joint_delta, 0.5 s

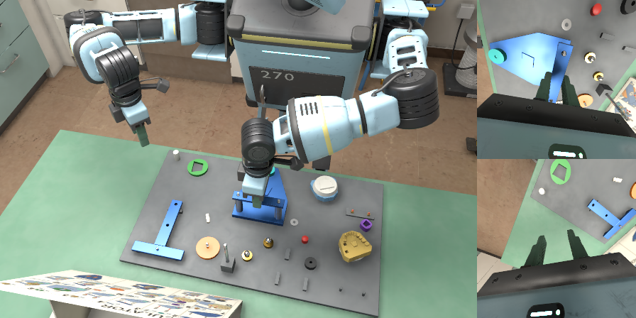R joints 126 69 -85 117 -77 103 -85, 411 -343 1084, 0 0 -100, 71 70 0, 43. L joints 130 5 -109 86 -71 74 -15, 475 -32 989, 0 -1 -100, 100 -1 0, 21. Torso joints 441. Base. Camera 1042 96 1843, -61 -18 -77, -23 97 -5

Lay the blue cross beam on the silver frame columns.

L500500500501499499501511 B500500500
